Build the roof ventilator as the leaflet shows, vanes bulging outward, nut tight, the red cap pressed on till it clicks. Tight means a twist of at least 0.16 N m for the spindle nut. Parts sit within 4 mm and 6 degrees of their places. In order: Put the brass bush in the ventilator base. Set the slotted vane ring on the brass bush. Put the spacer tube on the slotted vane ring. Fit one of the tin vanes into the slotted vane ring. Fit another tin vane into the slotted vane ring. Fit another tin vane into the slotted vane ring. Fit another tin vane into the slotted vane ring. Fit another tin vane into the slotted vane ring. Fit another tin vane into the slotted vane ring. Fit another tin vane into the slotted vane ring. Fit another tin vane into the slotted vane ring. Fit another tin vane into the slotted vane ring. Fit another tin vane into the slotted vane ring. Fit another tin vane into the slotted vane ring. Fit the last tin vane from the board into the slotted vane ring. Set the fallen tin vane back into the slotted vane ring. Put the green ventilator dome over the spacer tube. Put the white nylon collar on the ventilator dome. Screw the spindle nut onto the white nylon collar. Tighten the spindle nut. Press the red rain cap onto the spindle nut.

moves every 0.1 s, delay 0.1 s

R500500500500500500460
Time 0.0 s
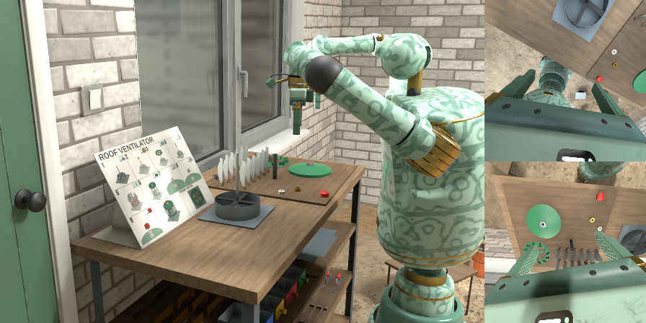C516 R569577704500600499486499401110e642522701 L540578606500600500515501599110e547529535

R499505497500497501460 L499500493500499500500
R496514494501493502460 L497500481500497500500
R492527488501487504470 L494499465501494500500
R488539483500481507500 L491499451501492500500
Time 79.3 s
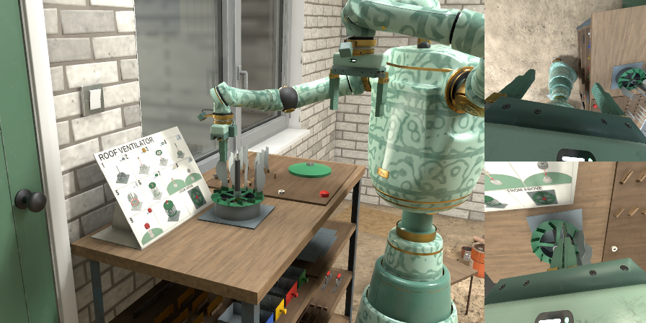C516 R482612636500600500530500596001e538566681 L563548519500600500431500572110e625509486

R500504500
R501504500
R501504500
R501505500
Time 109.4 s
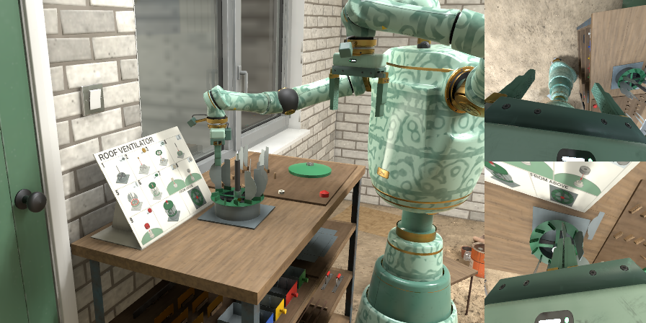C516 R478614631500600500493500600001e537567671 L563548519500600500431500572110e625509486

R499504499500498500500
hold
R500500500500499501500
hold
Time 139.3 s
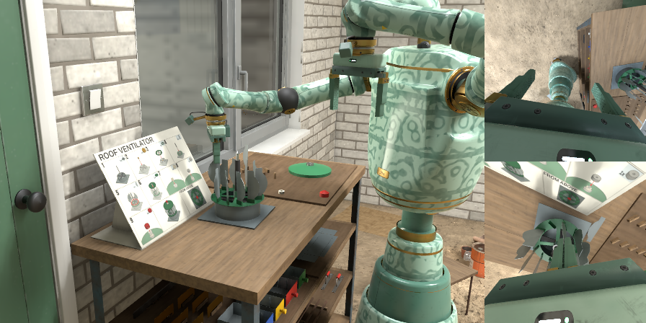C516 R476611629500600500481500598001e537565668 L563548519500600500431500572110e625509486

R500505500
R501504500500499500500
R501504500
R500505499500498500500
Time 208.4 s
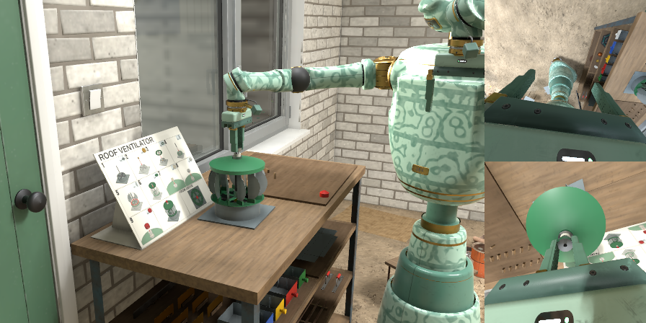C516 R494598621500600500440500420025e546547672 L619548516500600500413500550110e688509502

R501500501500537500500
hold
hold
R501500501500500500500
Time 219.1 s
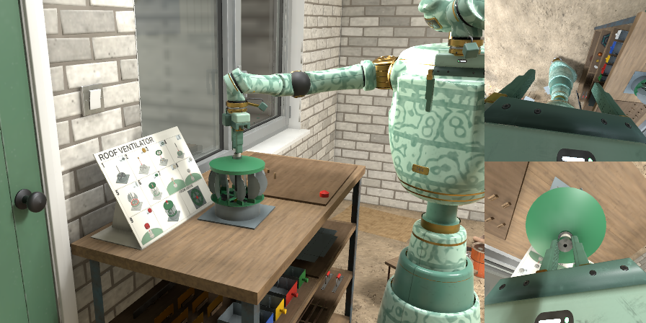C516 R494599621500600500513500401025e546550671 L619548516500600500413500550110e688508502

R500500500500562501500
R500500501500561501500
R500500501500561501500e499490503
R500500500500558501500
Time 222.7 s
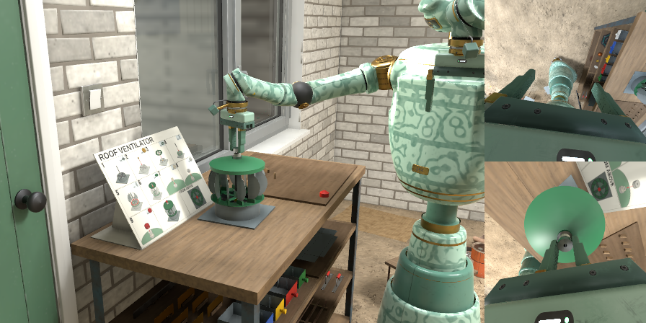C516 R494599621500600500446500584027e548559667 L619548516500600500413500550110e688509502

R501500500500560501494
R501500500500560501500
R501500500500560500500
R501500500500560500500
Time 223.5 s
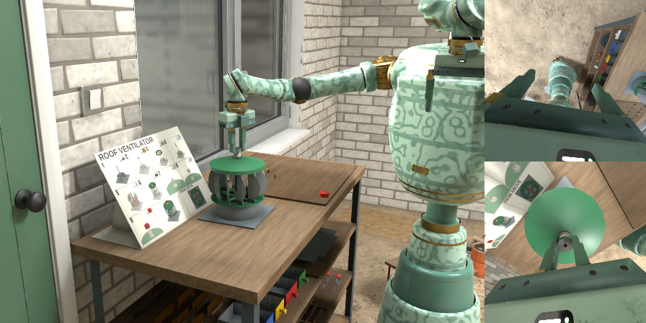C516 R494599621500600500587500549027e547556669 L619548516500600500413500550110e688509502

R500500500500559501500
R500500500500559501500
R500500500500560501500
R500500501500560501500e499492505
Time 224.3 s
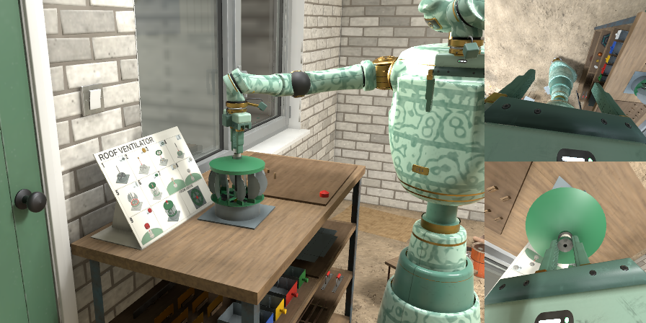C516 R494599621501600500535500406027e546551671 L619548516500600500413500550110e688509502

R500500501500560501500
R500500501500555501500
R500500501500536501500
hold
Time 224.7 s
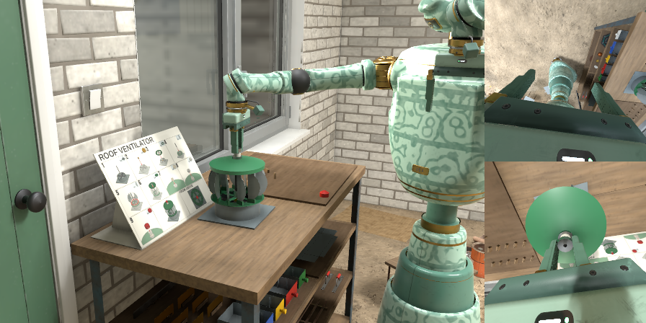C516 R494599621500600500448500415027e546548672 L619548516500600500413500550110e688509502

hold
hold
R500500500500479500510
R500500500500458500500
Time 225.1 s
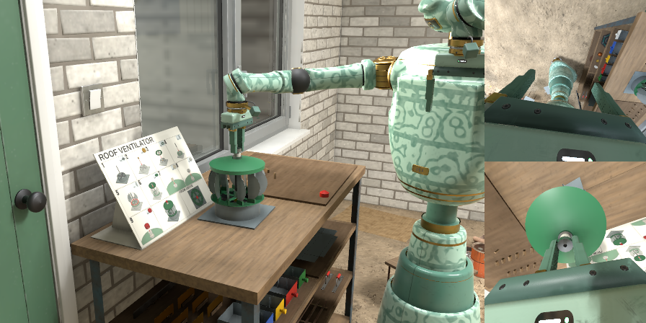C516 R494599621500600500446500416027e546549671 L619548516500600500413500550110e688509502

R501500500500448500500
R501499500500452500484
R501499500500483500500
R500499500500513500500
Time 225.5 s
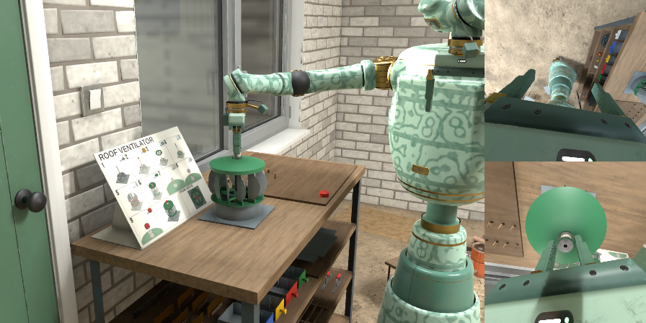C516 R494599621500600500509500400027e546551671 L619548516500600500413500550110e688509502

R500499500500519500500
hold
hold
hold
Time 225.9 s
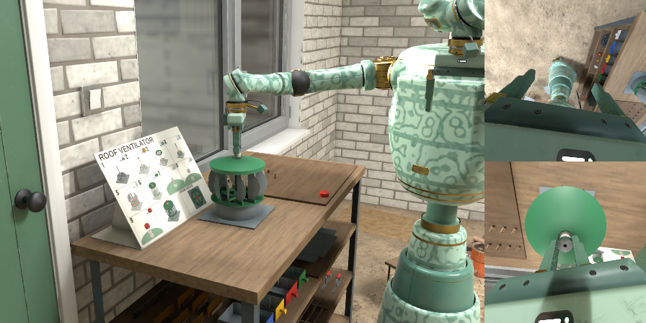C516 R494599621500600500490500400027e546550671 L619548516500600500413500550110e688509502

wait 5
R500498499
hold
hold
R500498499500510500500
R500498499500520500500
R501498499500524500500
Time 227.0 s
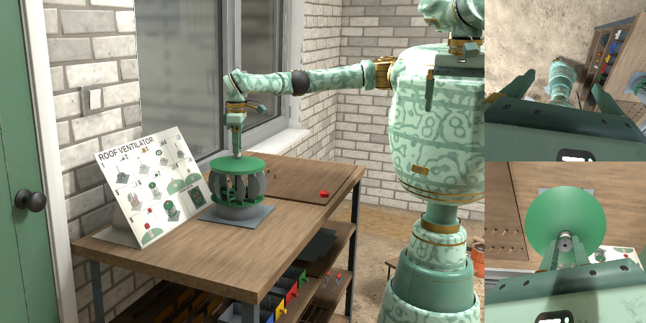C516 R494599621500600500481500402027e546550671 L619548516500600500414500550110e688509502

R502498499500524501500
R501499499500524501500
R501499499500524500500
R500499499500524500500
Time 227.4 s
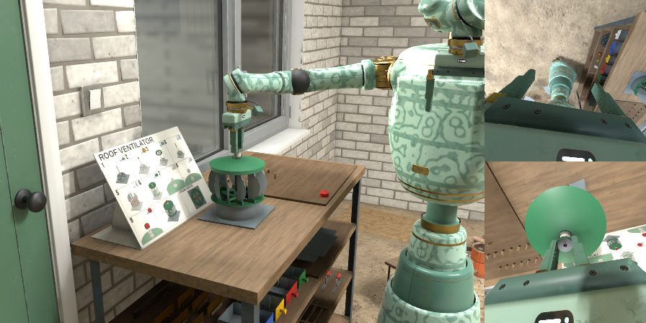C516 R494599621500600500449500414026e546549671 L619548516500600500413500550110e688509502

R500499499500523500500
R500499499500519500500
R500500500500496500500
hold
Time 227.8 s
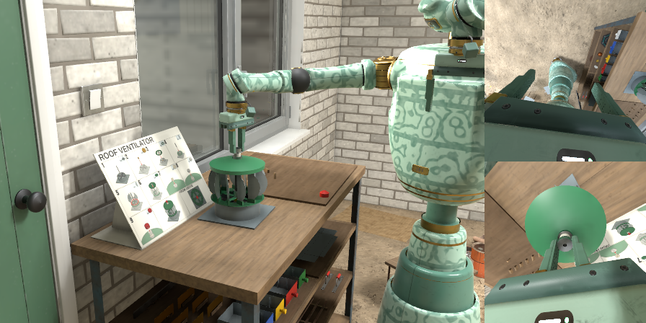C516 R494599621500600501432501427026e546548671 L619548516500600500413500550110e688509502

R500500500500495500500
hold
hold
R500500500500502500500
R500500500500505500500
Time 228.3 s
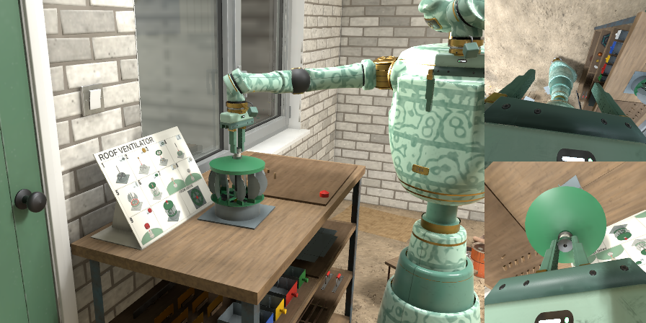C516 R494599621500600501434501425025e546548671 L619548516500600500413500550110e688509502

hold
hold
hold
R500500500500501501518
R500498500
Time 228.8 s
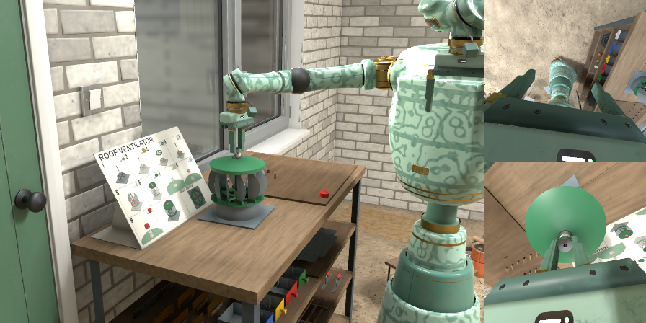C516 R494599621500600501432501427025e546548671 L619548516500600500413500550110e688509502

R500489500
R502479501499500500512
R509475503499499499500
R519478506498496498500
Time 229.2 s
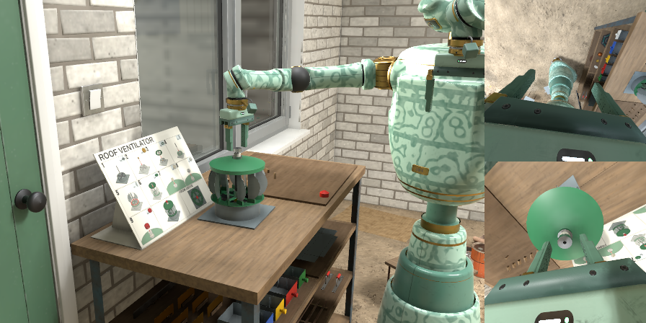C516 R494594621500600500432500427055e546545673 L619548516500600500413500550110e688509502

R535492512498493497500
R548507519497490496500
R554521524497491496500
R554529526498493496500
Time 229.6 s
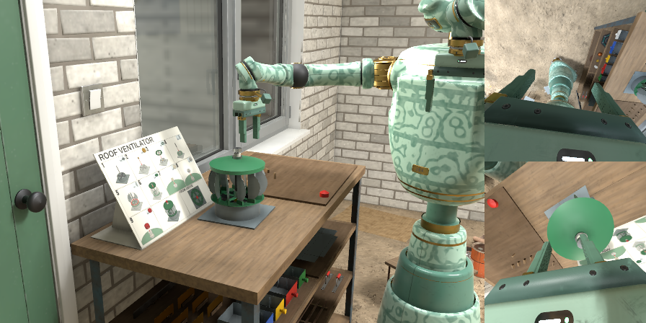C516 R510592627503600496440499420055e548547692 L619548516500600500413500550110e688509502

R553534527499495496500
R551535526499495497500
R551535526500495498500
R551534527500495498500
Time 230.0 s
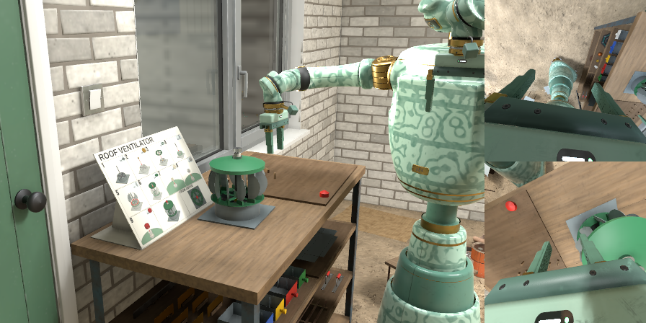C516 R528604636506600495446499416055e554550706 L619548516500600500413500550110e688509502

R551535527500495498500
R551536527499494498500
R551536526499494498500
R550535526500495498500
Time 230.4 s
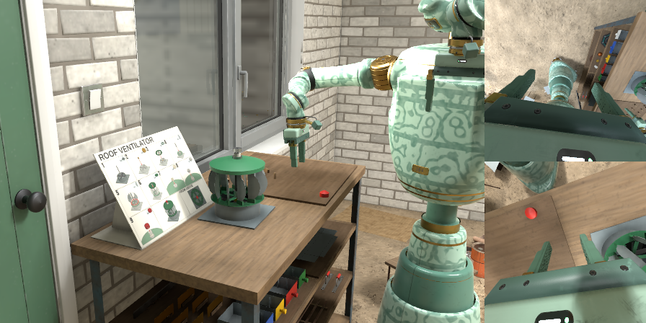C516 R552621648508600495453500412055e564552722 L619548516500600500413500550110e688509502

R548532525502496502500
R544529524503496507500
R532525518503496507500
R519520511502498505500
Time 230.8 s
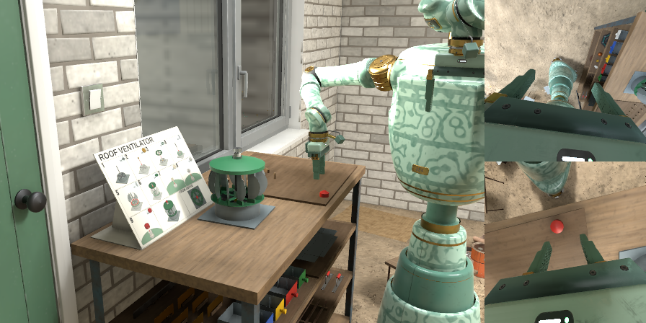C516 R571634658503600498459500409055e569553727 L619548516500600500413500550110e688509502

R508512505
hold
hold
R500499500
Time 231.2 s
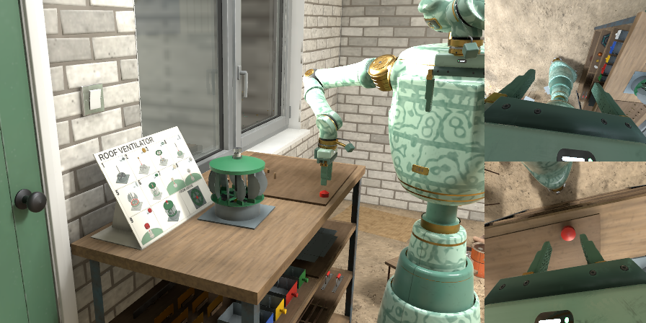C516 R574639660500600500459500409055e569554727 L619548516500600500413500550110e688509502

R500501500
R498507498501500500500
R496515496
R497520497
R499521499
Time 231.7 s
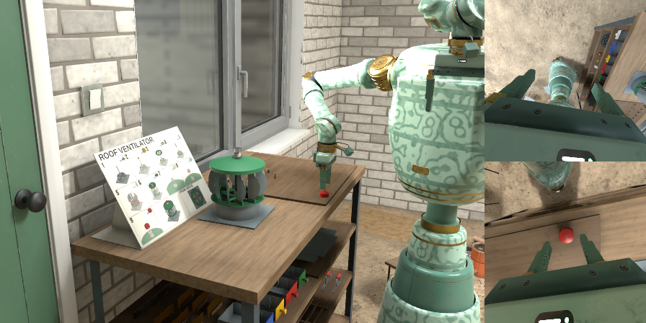C516 R573644659500600501459501409055e568558724 L619548516500600500413500550110e688509502

R500518500
R500514500
R500509500
R500506500500500501460
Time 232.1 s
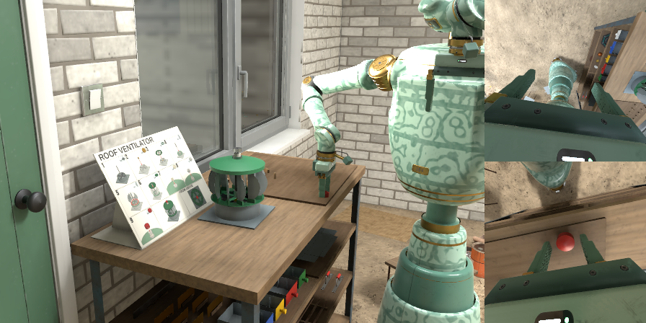C516 R573650659500600501459501409055e567561723 L619548516500600500413500550110e688509502

R501503501500500500460
R501501501500500500460
R500500500500500500490
R500498500500500500490
R500491500500500500490
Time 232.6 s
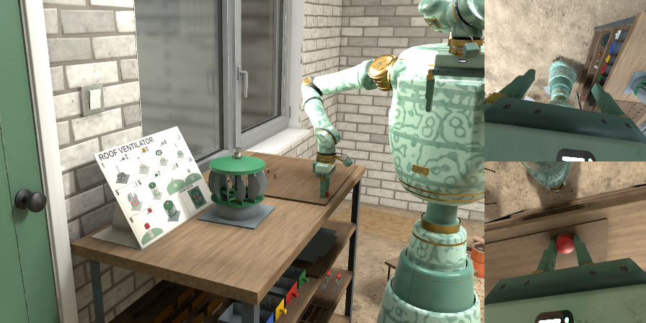C516 R573651659500600501459500409033e567562722 L619548516500600500413500550110e688509502

R498481499
R489469494499499499500
R478462489499499498500
R466461483499499497500
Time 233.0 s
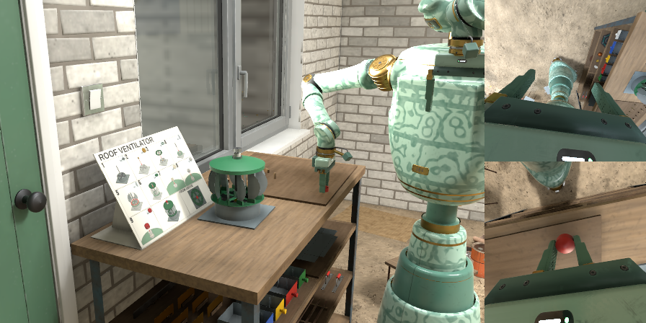C516 R570642658501600500460500408033e567557724 L619548516500600500413500550110e688509502

R456462479
R453461477
R453460478
R452460478500499500500e483493479
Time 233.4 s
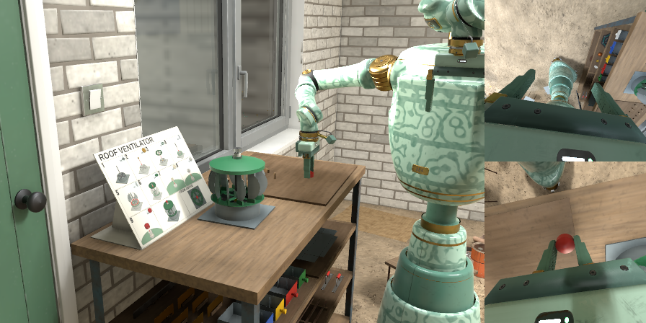C516 R552626649503600499461500408033e562554719 L619548516500600500413500550110e688509502

R452462477
R451463477
R451465478
R451464478
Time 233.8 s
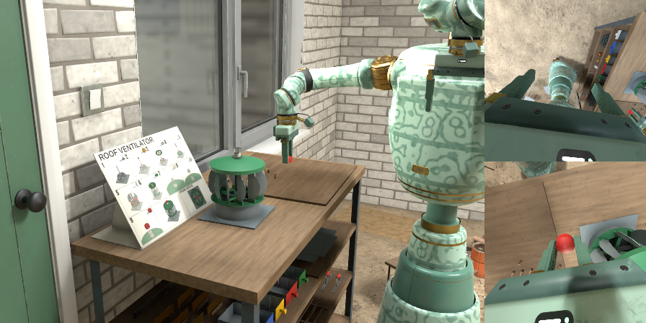C516 R534612641504600499462501408033e556552710 L619548516500600500413500550110e688509502

R451463477501500502500
R451464478
R450467478
R449474477500501503500
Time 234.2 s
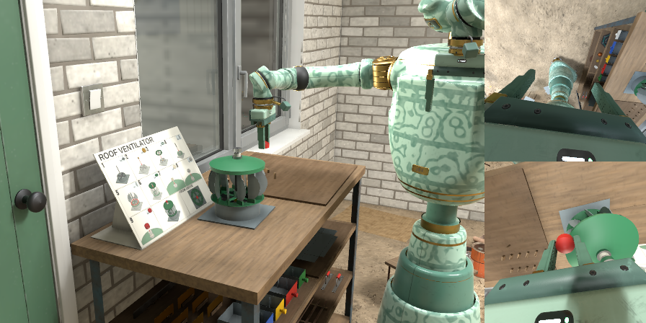C516 R514596632503600500462501408033e549548694 L619548516500600500413500550110e688509502

R450483478501502503500
R462496484501502503500
R476506490
R488508497
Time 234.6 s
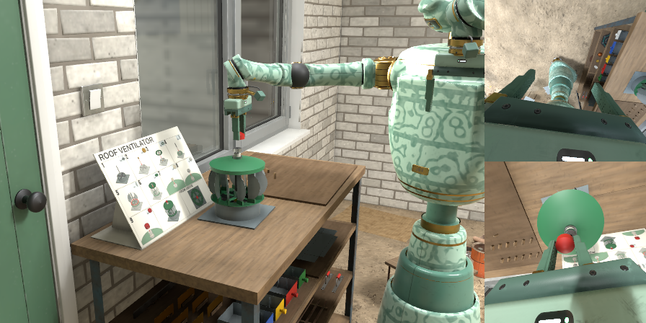C516 R494589623502600500460501408033e546544672 L619548516500600500413500550110e688509502

hold
hold
hold
hold
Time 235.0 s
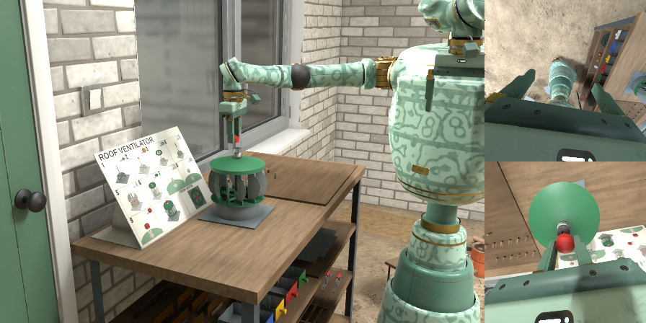C516 R491591622500600500460500408033e546545669 L619548516500600500414500550110e688509502

hold
hold
R501500501
hold
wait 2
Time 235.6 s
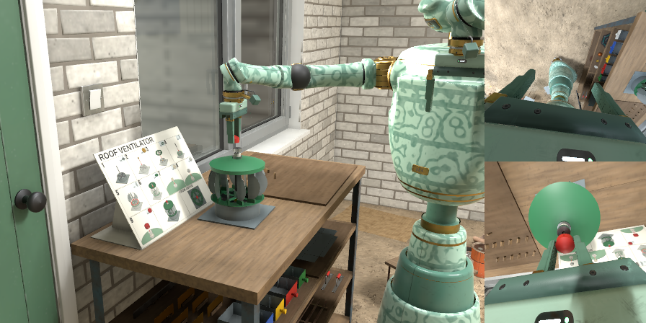C516 R491591622500600500460500408033e546545669 L619548516500600500413500550110e688509502

R501500500
R503501499
R504502499
R505503499
R504503500
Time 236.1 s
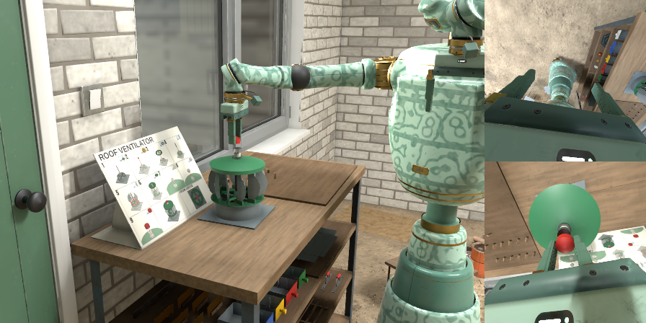C516 R492592621500600500460500408033e546545670 L619548516500600500413500550110e688509502

R504504500
R503504500
R502505500
R501505500
